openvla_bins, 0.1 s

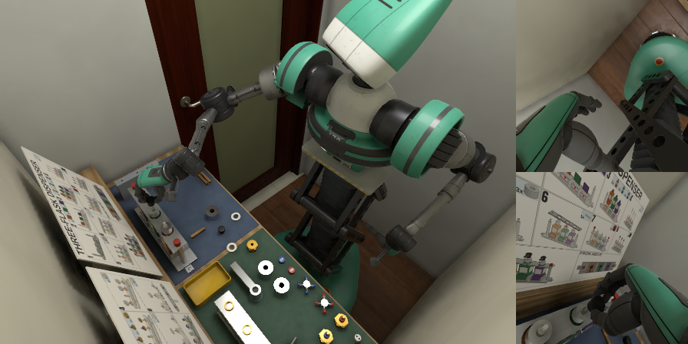R -322 80 965, -21 62 76, -97 -24 -7, 18, tips 15 30 124, 24 64 125, 5 62 125, -10 43 56, -22 42 51. L 422 229 1140, -25 -23 94, -64 -69 -34, 96, tips 15 12 123, 21 -106 124, 4 -106 125, -13 -107 122, -28 -104 102. Base. Camera 1846, 0 -66 -76

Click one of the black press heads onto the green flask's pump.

128 130 130 128 128 128 8 128 128 128 128 128 128 128 128 128 128 128 128 128 128 128 128 128 128 128 128 128 255 128 128 128 128 128 128 128 128 128 128 128 128 128 128 128 128 128 128
